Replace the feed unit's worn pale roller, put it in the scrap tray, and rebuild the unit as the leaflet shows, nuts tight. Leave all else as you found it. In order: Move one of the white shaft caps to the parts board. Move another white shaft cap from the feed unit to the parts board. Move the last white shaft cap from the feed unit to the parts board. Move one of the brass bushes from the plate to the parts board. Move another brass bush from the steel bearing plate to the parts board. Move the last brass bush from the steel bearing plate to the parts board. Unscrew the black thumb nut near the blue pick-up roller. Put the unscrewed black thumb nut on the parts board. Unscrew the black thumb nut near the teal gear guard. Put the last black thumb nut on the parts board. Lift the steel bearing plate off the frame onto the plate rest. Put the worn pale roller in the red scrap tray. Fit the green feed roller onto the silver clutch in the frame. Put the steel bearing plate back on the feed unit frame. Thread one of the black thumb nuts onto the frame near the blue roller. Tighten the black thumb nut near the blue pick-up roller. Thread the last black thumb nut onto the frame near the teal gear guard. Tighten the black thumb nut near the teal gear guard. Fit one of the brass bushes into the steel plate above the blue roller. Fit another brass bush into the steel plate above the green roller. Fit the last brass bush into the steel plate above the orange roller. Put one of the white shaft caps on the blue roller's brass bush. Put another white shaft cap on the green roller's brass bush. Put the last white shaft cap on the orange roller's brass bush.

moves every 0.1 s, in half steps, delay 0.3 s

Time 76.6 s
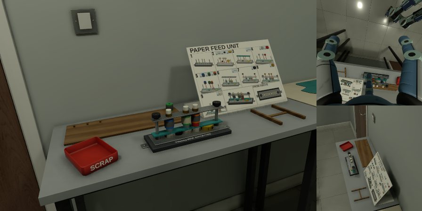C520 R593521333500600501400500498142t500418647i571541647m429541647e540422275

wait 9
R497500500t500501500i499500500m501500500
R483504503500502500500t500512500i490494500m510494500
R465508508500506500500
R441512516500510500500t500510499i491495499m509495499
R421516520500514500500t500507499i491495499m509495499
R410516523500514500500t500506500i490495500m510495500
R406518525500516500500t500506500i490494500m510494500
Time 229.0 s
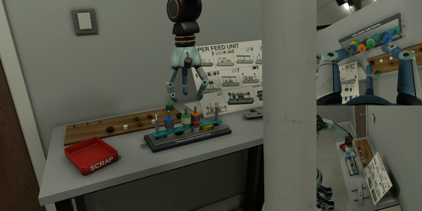C520 R517550422500600500415500553066t500459647i536521647m465521647e550426369

R500500500
hold
R500502500t500506500i494497500m505497500
R500508500t500512500i489494500m510494500
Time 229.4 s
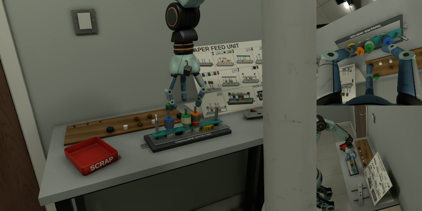C520 R517555422500600500414500552066t500459647i536521647m465521647e547428372

R500514500t500512500i489494500m510494500
R500518500t500502499i497498499m503498499
R501518501t500506498i492496497m508495497
R501518501t500502500i498499500m502499500
R500518500t500506499i494496499m506496499
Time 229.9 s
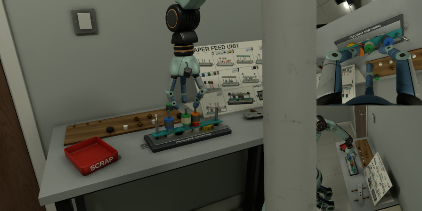C520 R517556422500600500414500552047t500469647i528516647m472516647e547429373

R499518499t500507498i492495497m507495497
R499518501499498501500t500501500i499499500m500499500
R499518501t500498502i503502502m497502502
R500516500500500500500t500496502
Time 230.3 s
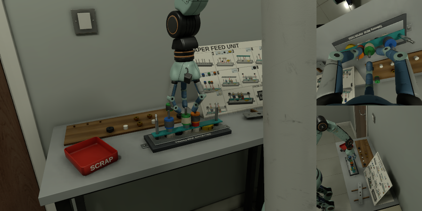C520 R517560422500600500415500552037t500473646i523513646m477514646e546431375

R500516500
R500516500
R500510500
hold
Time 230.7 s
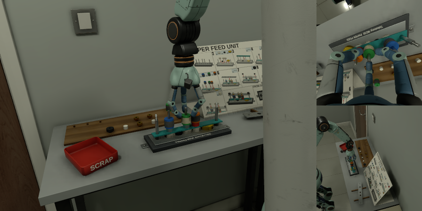C520 R517564422500600500414500551036t500474647i522513646m477513646e544433378

hold
Rt500505500i495497500m504497500
hold
R501500501t500505500i495497500m504497500
Rt500505500i495497500m505498500
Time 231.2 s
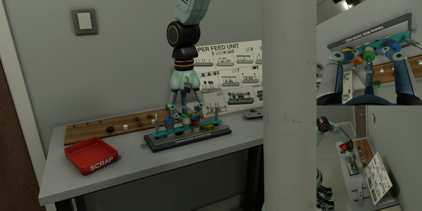C520 R517566422500600500414500551037t500473647i523513647m477514647e544434379

Rt500501499i498499499m502499499
Rt500505498i492496496m506496497
Rt500509496i488493493m511494494
Rt500508497i489494495m509495496
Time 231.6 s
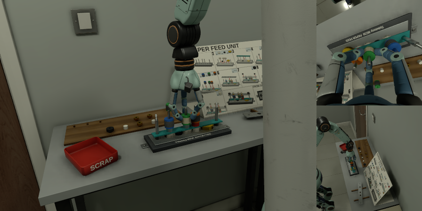C520 R517566422500600500414500551028t500478647i519511647m480511647e544434379

R500496500
R500480500i490494496
R500462500
R500444500
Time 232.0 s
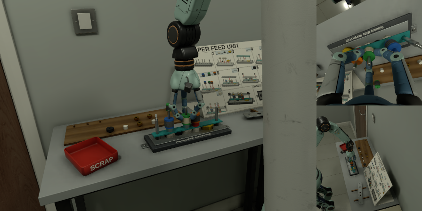C520 R517566422500600500414500551026t500478646i518510646m481510646e544434379

R500436500
R499432501500498500500i490494495m510495496
R493434499500496500500t500509496i488493494m511494495
R473450491500494500500t500510495i487492493m512493494
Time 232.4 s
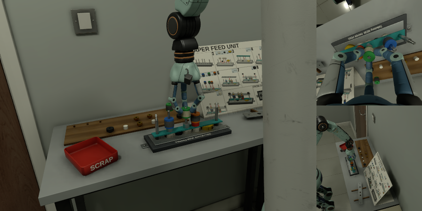C520 R517557422500600500414500551026t500479646i518510647m481510646e547428372

R448470485499492499500t500509496i489493494m511494495
R427492479499490499500t500507497i490493495m510495496
R413510474500490500500i491494496m509496496
R404516468500490500500i490493495m510495496
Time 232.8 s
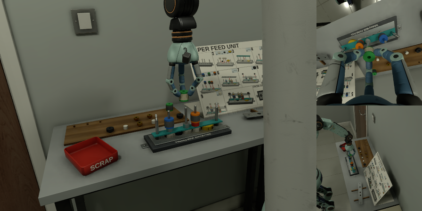C520 R514545421500600500413499549026t500479646i518510646m481510646e550425367

R400518467499490501500t500509497i489493495m511494495
R397518467500488503500t500510496i487492493m513493494
R397518467500488503500
R397518467499488501500
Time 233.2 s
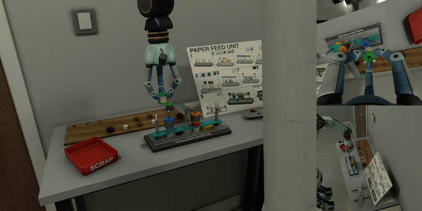C520 R496546415501600500409501542026t500479646i518510646m481510646e542427367

R398520468499490501500
R398520468501490501500
R398520468501488501500
R405524470500488503500
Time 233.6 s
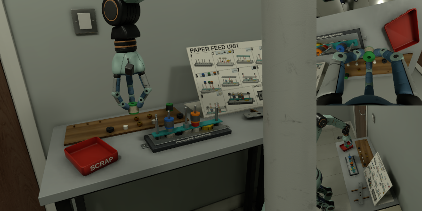C520 R474549407501600500406501534026t500479646i518510646m481510646e529434368

R416536473499488501500
R438554481499490501500
R461568489500490503500
R483562495
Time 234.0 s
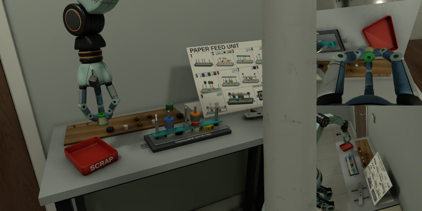C520 R452554400501600500403501526026t500479646i518510646m481510646e516442368

R496544499
R500522500t500509497i489492495m511495495
R501508499500498500500t500507497i492494496m509496496
hold
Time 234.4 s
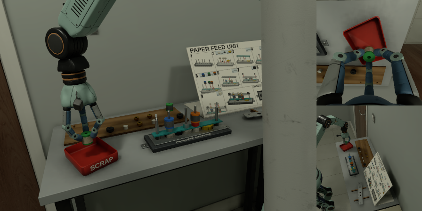C520 R443567397500600500402500519026t500479646i517510646m481510646e506453369

hold
R503508500i491494495
R506520497
R506526497
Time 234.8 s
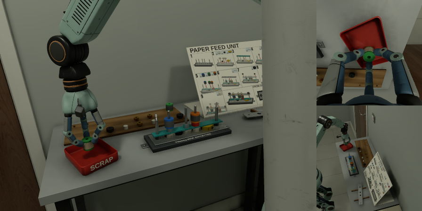C520 R443570397500600500402500519026t500479646i518510647m481510646e505454369

R501526499
R500526500
R500522500
R500512500
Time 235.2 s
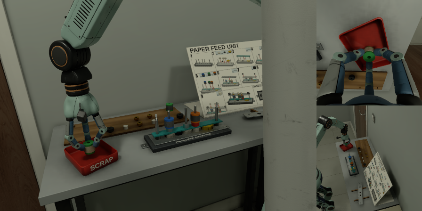C520 R443573396500600500402500519026t500479646i518510646m482511646e505455370

hold
hold
Rt500505498i493495497m506496497
R500500500500496500500t500502499i498498499m502499499
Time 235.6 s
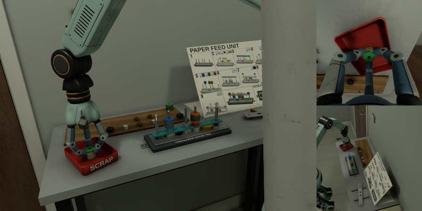C520 R443578396500600500402500519026t500479646i518510646m482511646e503458370

R500500500500494500500t500499500i501501500m499501500
R500500500500494500500t500497500i503502500m498502500
R500498500500496500500t500495500i504502500m496503500
R500492500500496500500t500493500i507504500m494504500
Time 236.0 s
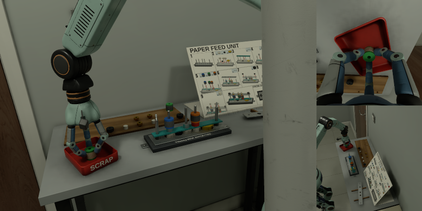C520 R443578396500600500401500517027t500478646i519510646m481511646e503458370

R500476500i505503500m495503500
R503460503
R510448512500506500500
R521448525500512500500
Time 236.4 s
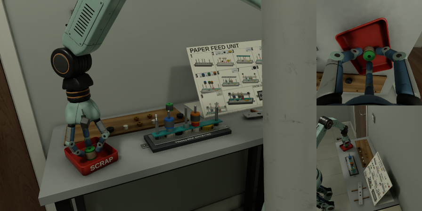C520 R443576396500600500401500514039t500472646i524513646m476514646e503457370

R536466544500514500500
R548486563500514500500
R557498574499514499500
R564500581499514499500
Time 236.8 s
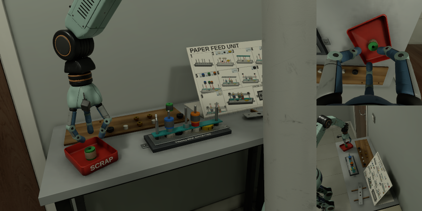C520 R447566400500600500402500519044t500470646i526515646m474515646e508451370

R567502584500514500500
R568502585500516500500
R567502584501516499500
R568502585501516499500
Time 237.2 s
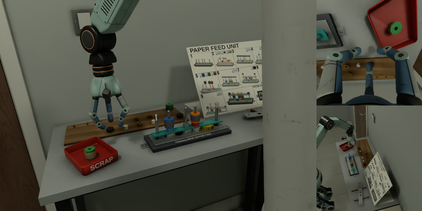C520 R459565417500600499404500529044t500470646i526515646m474515646e515450377

R568502585501516499500
R568502585501516499500
R567502584500516500500
R567502584501514501500
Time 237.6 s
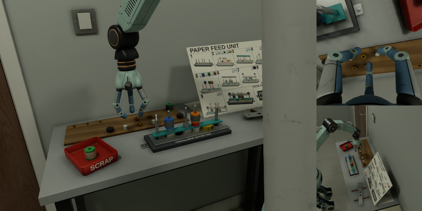C520 R474566436500600499409500541044t500470646i526515646m474515646e522452385

R567502584503514500500
R567504584501516499500
R565502585501516499500
R565502582501516499500
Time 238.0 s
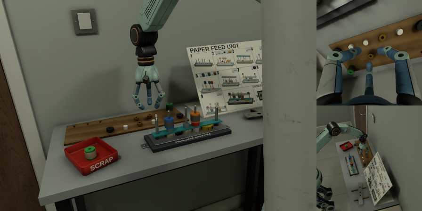C520 R488566455499600500414500551044t500470646i526515646m474515646e529456394

R558504570500514500500
R546506556500510500500
R528516537501508499500
R515524519503508500500
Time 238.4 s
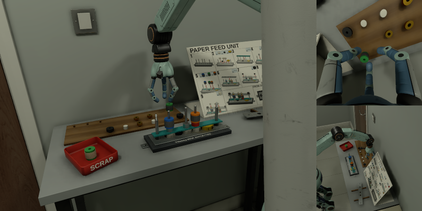C520 R502566474500600499421500561044t500470646i526515646m474515646e535464403

R506518508
hold
hold
hold
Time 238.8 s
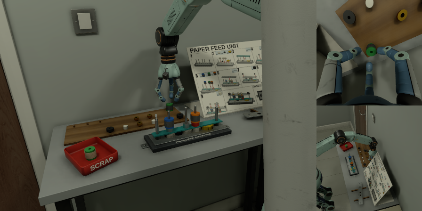C520 R507570481500600500425500566044t500470646i526515646m474515646e538471408

R493504502
R487510505
R492518503
R496522502
R500524500
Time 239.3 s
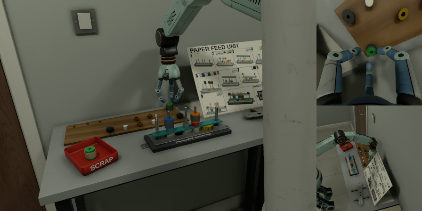C520 R507571481500600500425500566044t500470646i526515646m474515646e538472408

R500522500
R500512500
R500504500
hold
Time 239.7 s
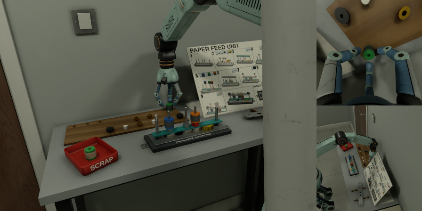C520 R505575481500600500425500566044t500470646i526515646m474515646e537475409

hold
Rt500504500i496498500m503498500
R501500501
Rt500504500i496498500m503498500
Rt500504500i496498500m503498500
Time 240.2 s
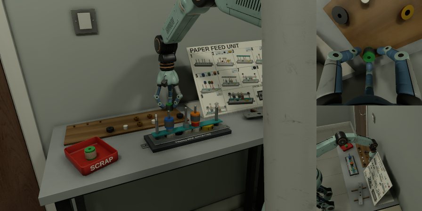C520 R505577481500600500425500566044t500470646i526515646m474515646e537476410

Rt500504500i496498500m503498500
Rt500504500i496498500m503498500
Rt500504500i496498500m503498500
Rt500499500i500499500m504498500
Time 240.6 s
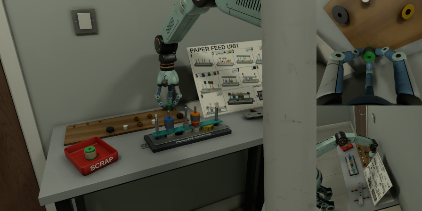C520 R505577482500600500425500566033t500476646i521512646m478513646e537476410

Rt500502499i497498498m503498499
Rt500506497i491495495m508496496
Rt500510496i487493494m510494495
Rt500508497i491495496m508496496
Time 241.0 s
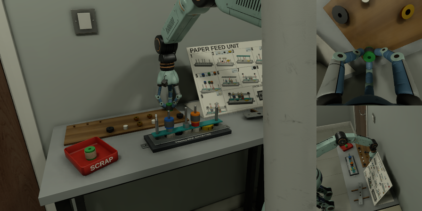C520 R505577482500600500425500566030t500477647i520511647m480511647e537476410

R501490499
R501472499
R500456500
R500444500
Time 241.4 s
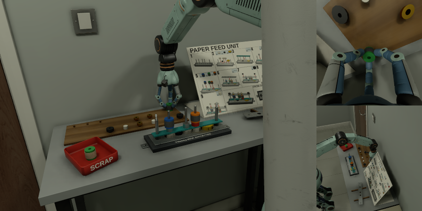C520 R505577481500600500425500566027t500478646i518511646m481511646e537476410

R501438490499498499500
R505438472499494499500
R508448447500494500500
R513458427500494500500i492493496m509495496
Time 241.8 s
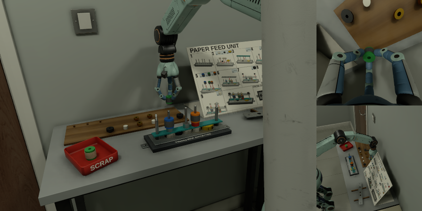C520 R506566481500600500424500566027t500478646i518511646m481511646e538471408

R514466415499494499500t500508497i491493496m510495496
R515468407497494500500t500509496i490492495m511494495
R515468405497494500500t500510496i488492494m513494494
R516468403499492499500
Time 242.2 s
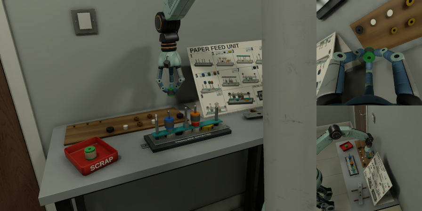C520 R508556469500600501421499562027t500478646i518511646m481511646e540455400

R516468403499492499500
R516468403497494500500
R515470407497494500500
R514474417499494499500
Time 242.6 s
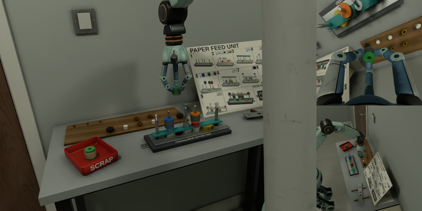C520 R512549448500600501418500558026t500479646i518510646m481511646e544439386

R509490432499494499500
R506516446497494500500t500508497i490493496m510494496
R504534466t500507497i492494496m508495496
R502536486t500506498i492494497m508496497
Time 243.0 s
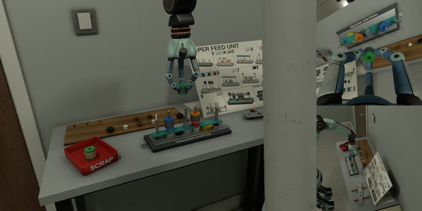C520 R516543427500600501415500553026t500479646i518510646m481511646e550426369

R501528496500498500500
hold
R500502500
hold
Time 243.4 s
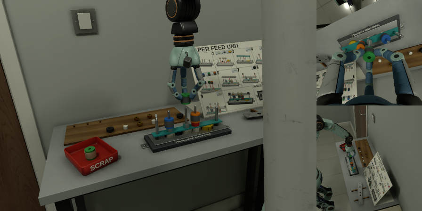C520 R517550422500600500415500552027t500478646i518510646m481511646e549426369

hold
R499502501
R499506501
R499506501
R500506500
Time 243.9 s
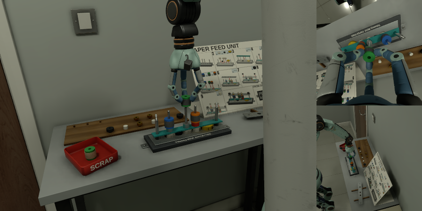C520 R517551422500600500414500551027t500478646i518510646m481511646e549427370

hold
R500504500
R500504500
R500504500
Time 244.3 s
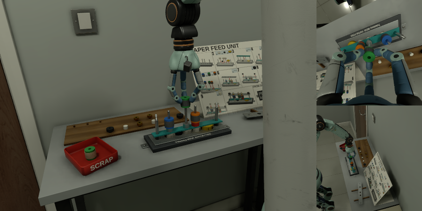C520 R517552422500600500414500551027t500478646i518510646m481511646e548427371

R500504500
R500506500t500508497i491494495m508495496
R500500500t500509497i490493495m509494496
hold
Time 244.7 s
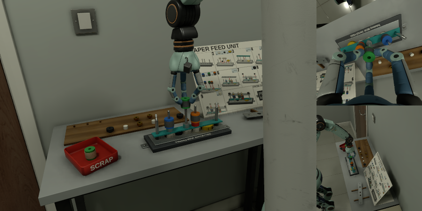C520 R517553423500600500414500551027t500478646i518510646m481511646e548427371

hold
Rt500509496
hold
hold
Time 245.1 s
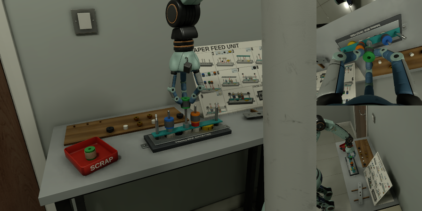C520 R517553423500600500414500551027t500478646i518510646m481510646e548427371

Rt500507497i493494497m508496497
R500502503
hold
R497500500i492493496m509495496
